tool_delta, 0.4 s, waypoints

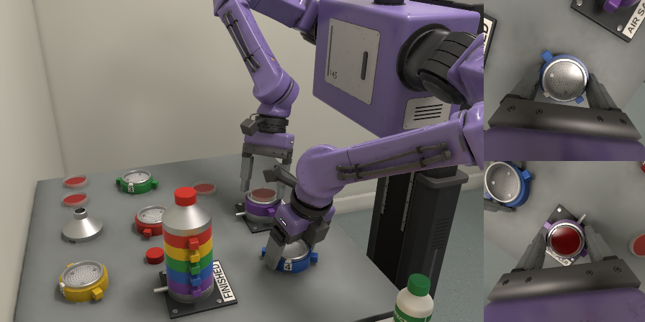R 45 460 823, -12 95 -29, -92 0 39, 69. L 91 512 676, -18 95 26, 82 0 57, 77. Base. Camera 1331, 0 43 90, 100 0 0

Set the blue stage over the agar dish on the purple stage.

R490529480497500509500 L525496476505500485493 B500500500
